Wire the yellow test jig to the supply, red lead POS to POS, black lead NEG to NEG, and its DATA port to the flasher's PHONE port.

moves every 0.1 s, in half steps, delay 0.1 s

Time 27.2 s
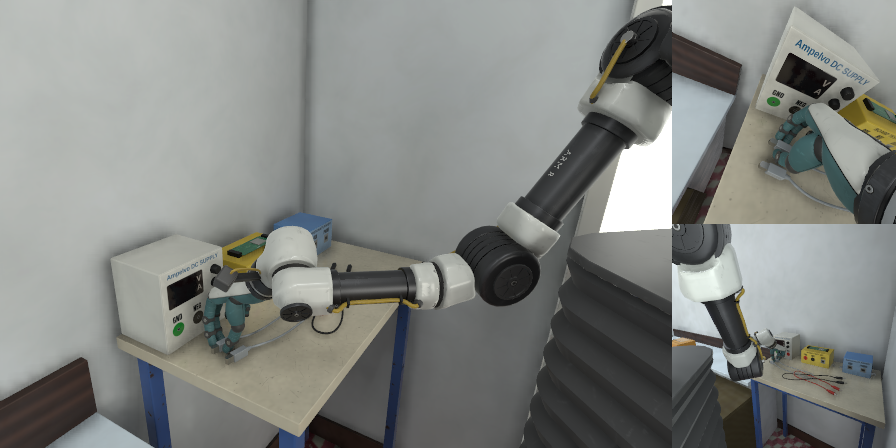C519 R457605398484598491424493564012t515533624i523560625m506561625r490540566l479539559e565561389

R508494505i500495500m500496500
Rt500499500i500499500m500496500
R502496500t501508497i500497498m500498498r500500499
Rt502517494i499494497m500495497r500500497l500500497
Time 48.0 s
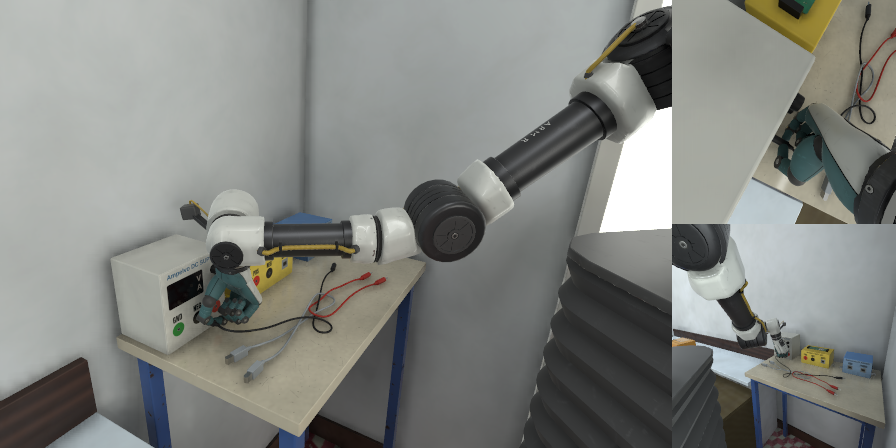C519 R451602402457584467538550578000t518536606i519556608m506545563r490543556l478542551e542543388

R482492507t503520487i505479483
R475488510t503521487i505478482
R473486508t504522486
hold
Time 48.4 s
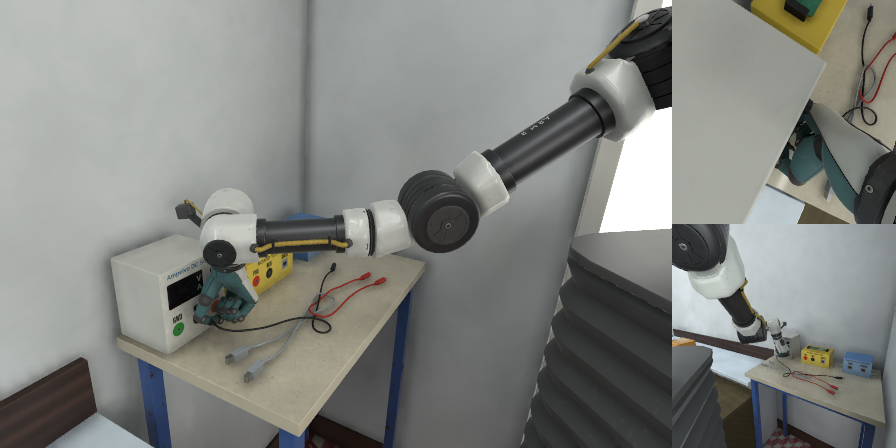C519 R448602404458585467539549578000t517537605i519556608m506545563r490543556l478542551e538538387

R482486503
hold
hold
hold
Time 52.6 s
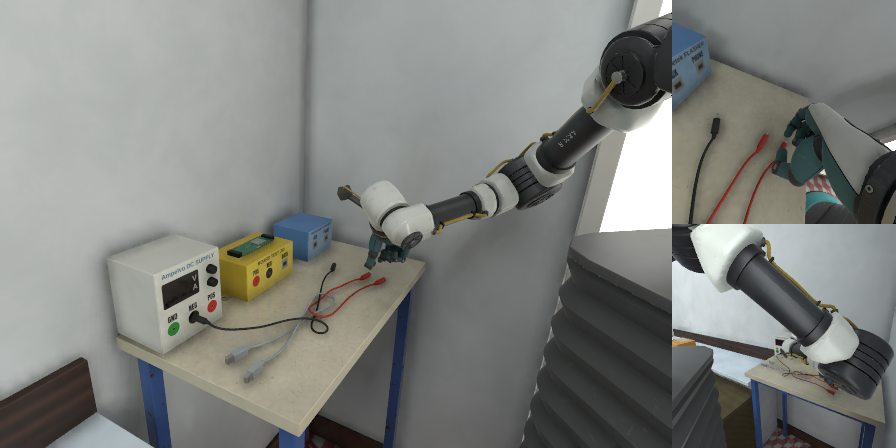C519 R530598464480597515560500580010t518530606i517565608m506543574r490540566l479539560e602541449

R489528509500502500500
R487542511
R489546509502500498500
R488542507502492500500
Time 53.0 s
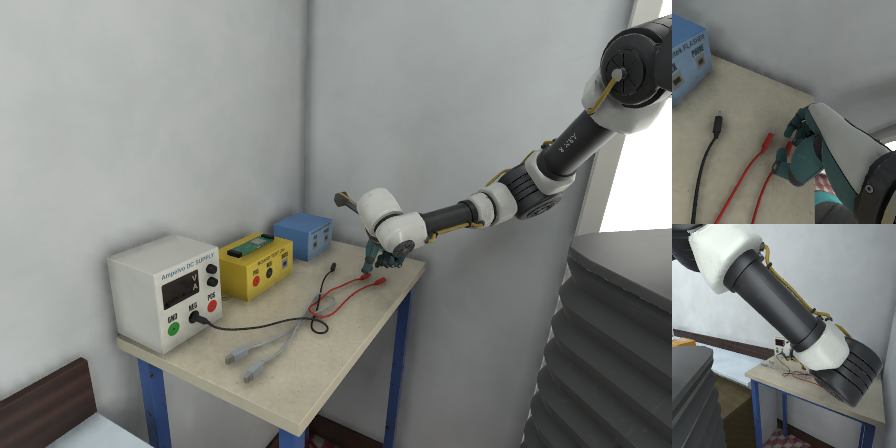C519 R528606466481597515561500580010t518530606i517565608m506543574r490540566l479539560e601548443

R485528509500482500500
R479512518500470500500
R476502524500462500500
R472498522500458500500
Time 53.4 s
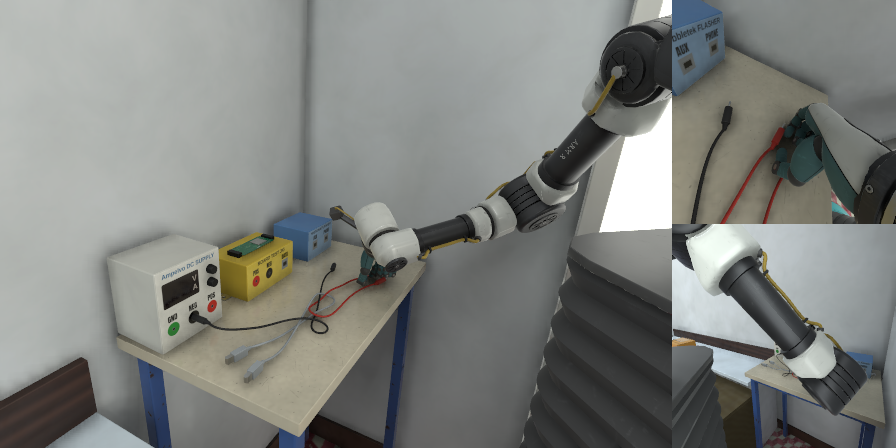C519 R524610468479597512549500587010t518530606i517565608m506543574r490540566l479539560e602548442

R471496518500458500500
R469496516500460502500
R473492514500462502500
R483478509500474502500
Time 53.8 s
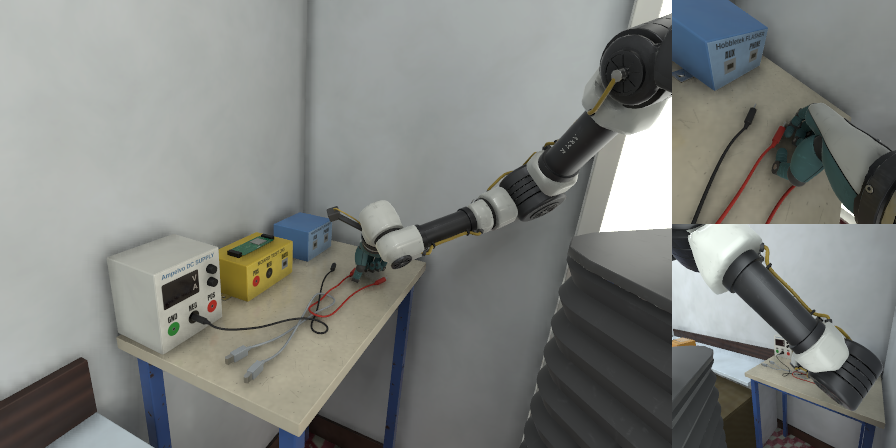C519 R519610472476597506524500597010t518530606i517565608m506543574r490540566l479539560e603543447

R492464501500490502500
R498464496498514502500
R497474492498532504500
R495484490496540506500
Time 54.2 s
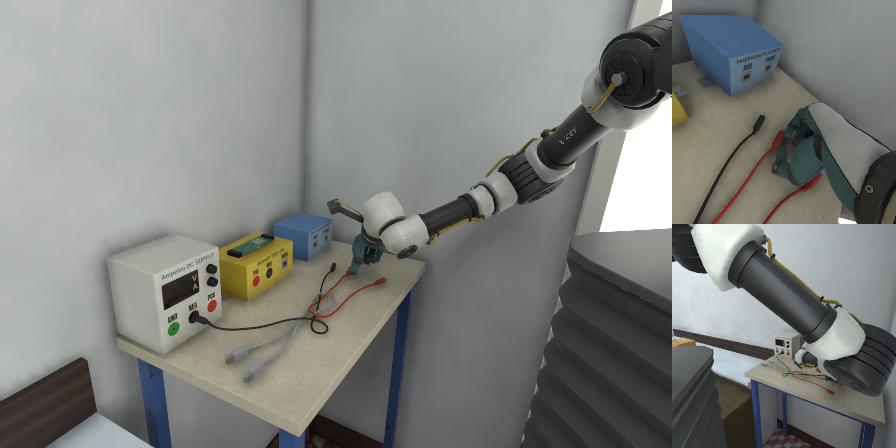C519 R517605473475597505521501598010t518530606i517565608m506543574r490540566l479539560e602539451

R493488490496542506500
R493486490496542506500
R493486490496542506500
R493486490496542506500
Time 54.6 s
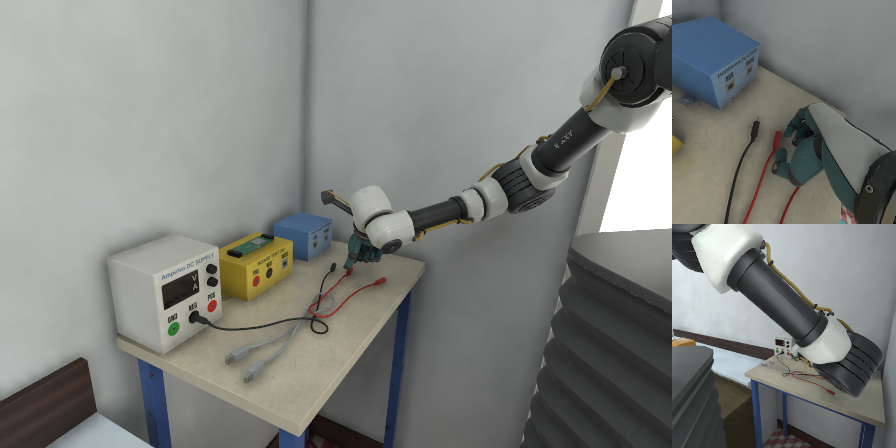C519 R516603472473596510547505588010t518530606i517565608m506543574r490540566l479539560e596544446

R493488492496540506500
R493488492498542504500
R493488490496542504500
R493486490496542506500
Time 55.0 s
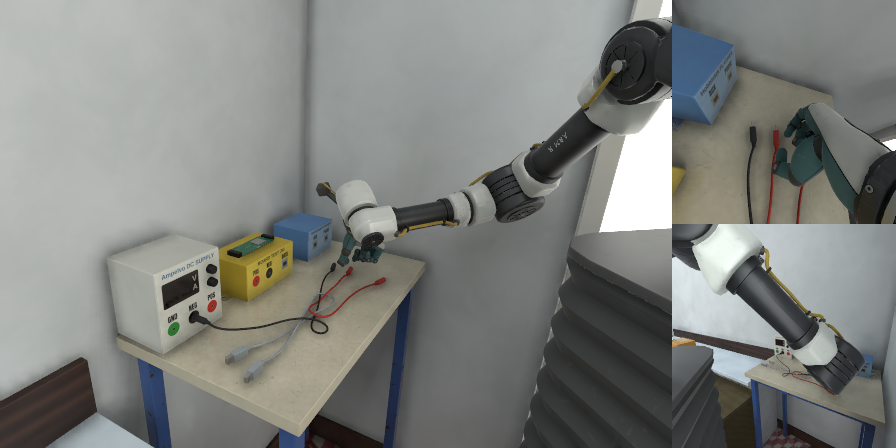C519 R515601471473595515569509572010t518530606i517565608m506543574r490540566l479539560e589548442

R493486492496540506500
R495488492498534504500
R496490494498528504500
hold
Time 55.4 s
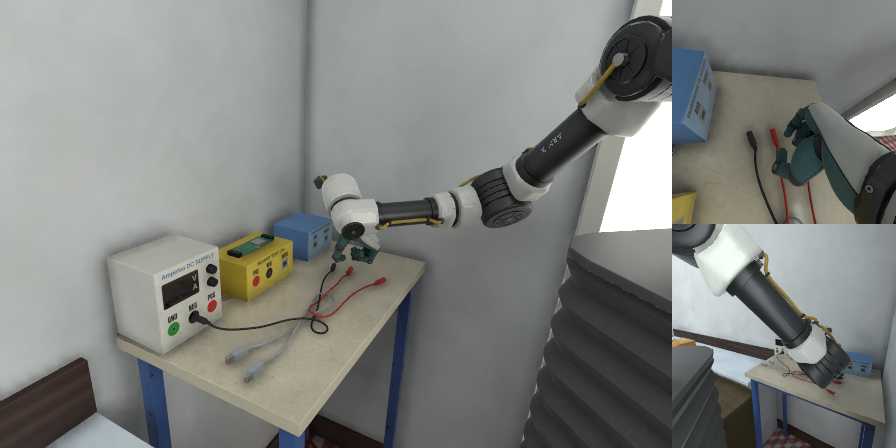C519 R513599470474594520585513552010t518530606i517565608m506543574r490540566l479539560e584548439

R500494498
R502496498500502500500
hold
R500496498500500500500
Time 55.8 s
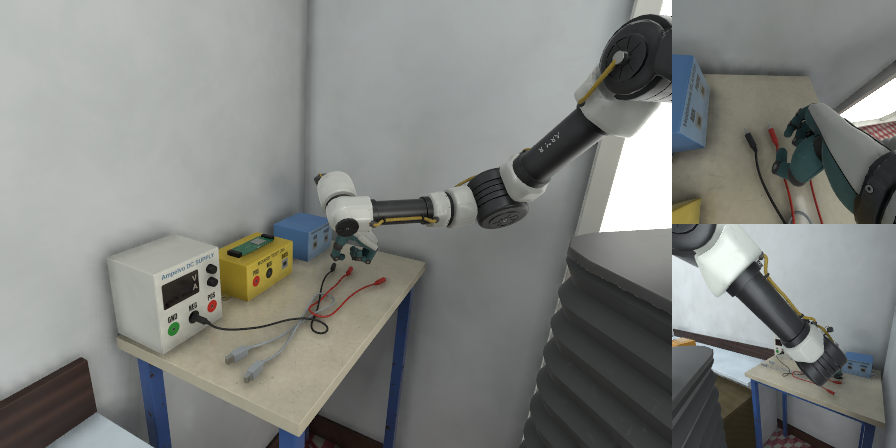C519 R513598469474594521587514547010t518530606i517565608m506543574r490540566l479539560e583548439

R500496498
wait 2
R502508506502502498500t500499501
R505518516504508494500
R506526522503518492500
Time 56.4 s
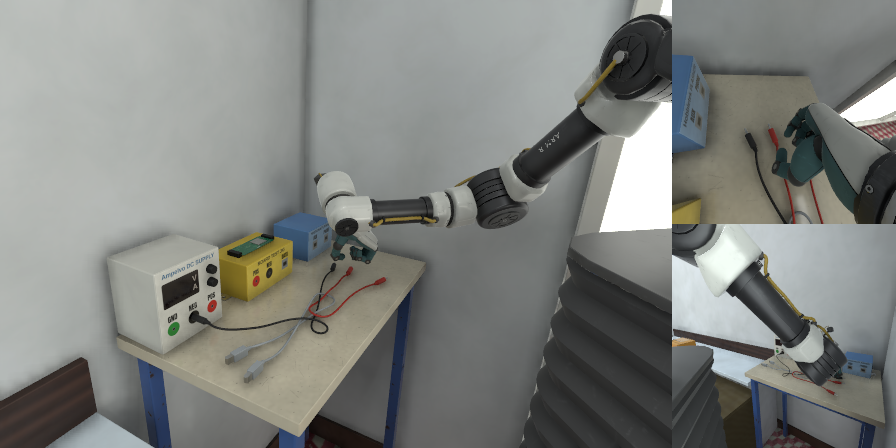C519 R513600470475594522587513547010t518529606i517565608m506543574r490540566l479539560e582549437

R506530522503528492500t500499500
R503532516505532490500
R502532506505532488500
R502526500505526488500
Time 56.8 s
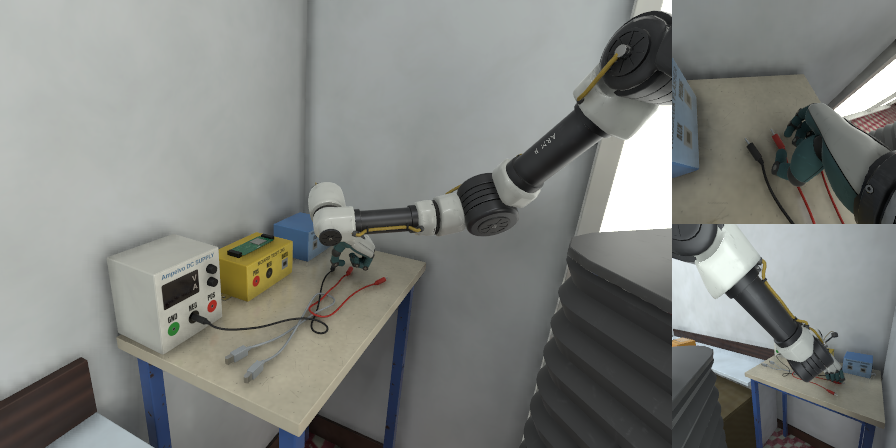C519 R514606475486595528595506530011t518528607i517565608m506543574r490540566l479539560e572550430

R502518498503522492500
R502510498
hold
R502498498500500500500
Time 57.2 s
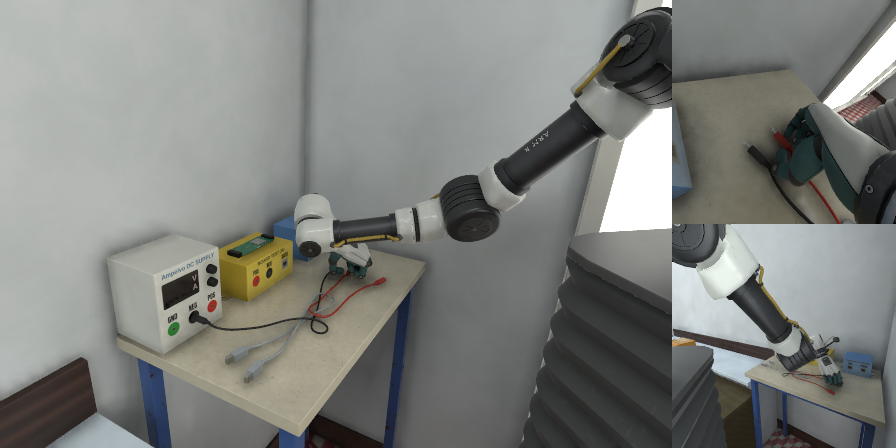C519 R515610475494595530598500518011t518528606i517565608m506543574r490540566l479539560e565550425

hold
hold
hold
R502494498t500505500i501495500
R504494498
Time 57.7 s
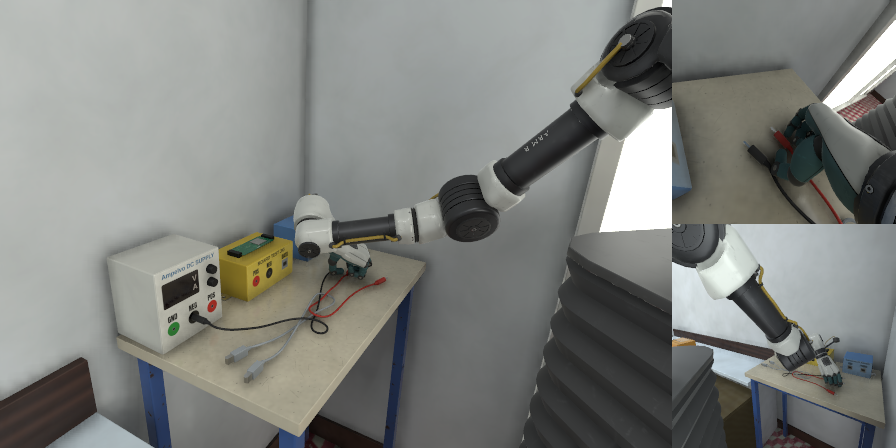C519 R514610475494595530598500519010t518529607i518564608m506543574r490540566l479539560e565550425

Ri501495500
Ri500495500
Rt500502500i500495500
Rt500498499i500499499
